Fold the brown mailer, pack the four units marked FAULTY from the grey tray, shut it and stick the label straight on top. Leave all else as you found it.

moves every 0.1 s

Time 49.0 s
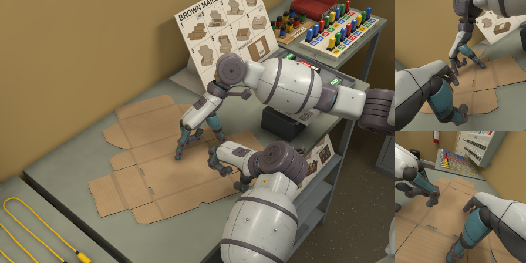C543 R503735485508598481407501463086t522486652i520631652m508554593e630705490 L519729453479596518573527437038t522482643i522402645m508446593e510717322

R500508498500490498500
R498508499500488498500i503498501
R496508500500487498500t496501500
R494508500500487498500i504496502
R493508501500488498500t494502500i504495502
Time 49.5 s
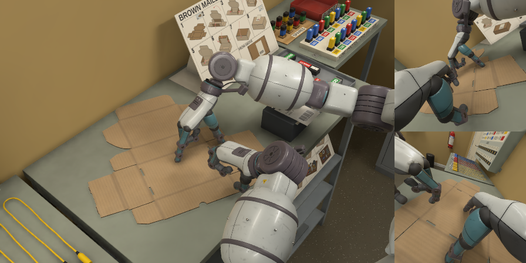C543 R501735485511598483415500448088t524484651i520630652m508554593e624703490 L519729453479596518573527437038t522482643i522402645m508446593e510717322

R492508502501488498500i504493503
R491508501501487498500t494503501i504493503
R491508500501487497500i504493503
R491509500501487497500t496504501i504494502
R493510500501489497500i503495501
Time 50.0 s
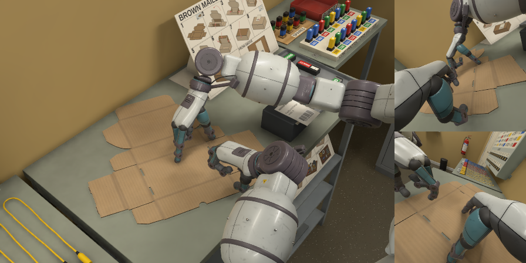C543 R497735487512598485426499433082t520486652i522621655m508554593e614698490 L519729453479596518573527437038t522482643i522402645m508446593e510717322

R494510499502491497500
R497510499502494497500t498503501
Ri502497501
Rt499502501i502496502
Ri501496502
